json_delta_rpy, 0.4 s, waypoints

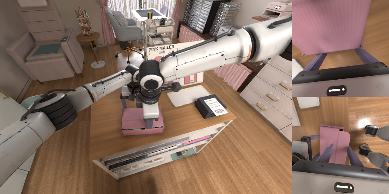R 416 -29 862, 10 0 -99, -99 -1 -10, 58. L 565 27 742, 2 0 -100, -2 100 0, 120. Base. Head -3 48. Camera 149 -4 1303, 67 -4 -74, -5 -100 0

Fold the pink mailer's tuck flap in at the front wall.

{"right": {"position": {"x": -10.0, "y": -1.1, "z": -5.0}, "rotation": {"roll": 0.1, "pitch": -17.0, "yaw": 0.1}, "grip": 0.45}, "left": {"position": {"x": 0.0, "y": 0.0, "z": -0.1}, "rotation": {"roll": 0.0, "pitch": -0.1, "yaw": 0.0}}, "base": {"forward": -0.4, "left": 0.0, "turn_left": 0.0}}
